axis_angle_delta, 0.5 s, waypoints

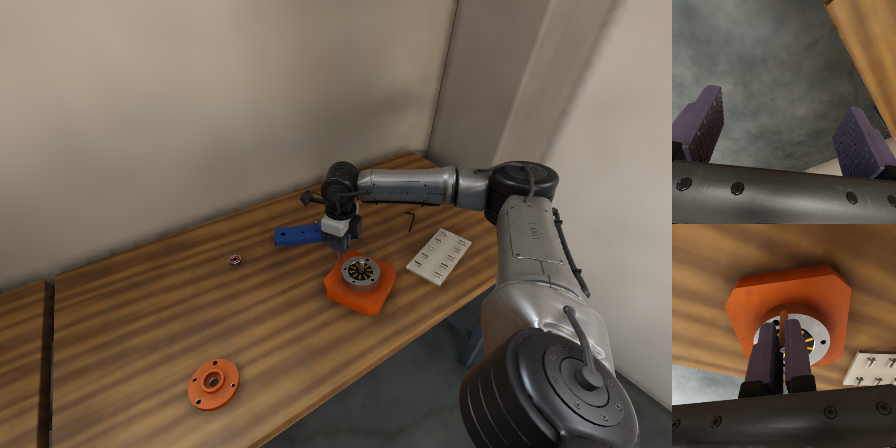R 316 -620 983, 0 -1 -100, -19 -98 1, 7. L 517 82 1158, 0 0 -100, 0 -100 0, 94. Base. Head -75 40. Camera 182 -82 1516, 20 -74 -65, -97 -26 0

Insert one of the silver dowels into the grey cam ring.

right position: -1.8 1.6 -0.7; rotation: 0.85 0.53 0.00 0.4; gripper: 0.0
left position: 0.0 0.0 0.0; rotation: 0.74 -0.67 -0.07 0.1
